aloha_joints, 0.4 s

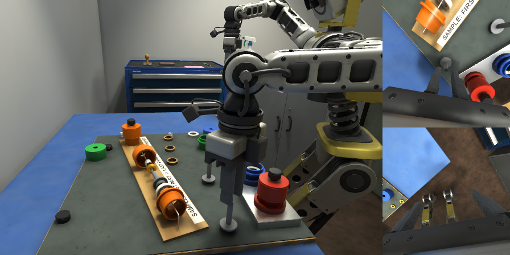R joints 137 38 -123 110 -56 79 -122, 391 -157 1045, 0 0 -100, 0 -100 0, 110. L joints 78 109 -83 101 93 -85 -31, 253 572 913, 0 -1 -100, -38 -92 1, 23. Torso joints 372. Base. Camera 218 941 1170, 28 -89 -35, -95 -30 3
[1.363, 1.908, -1.443, 1.755, 1.631, -1.491, -0.543, 0.21, 2.387, 0.656, -2.141, 1.914, -0.982, 1.378, -2.126, 1.00, 0.372, 0.000, 0.000, 0.000]

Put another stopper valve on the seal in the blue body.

[1.353, 1.905, -1.462, 1.754, 1.624, -1.462, -0.541, 0.21, 2.387, 0.655, -2.141, 1.913, -0.982, 1.379, -2.126, 1.00, 0.372, 0.000, 0.000, 0.000]
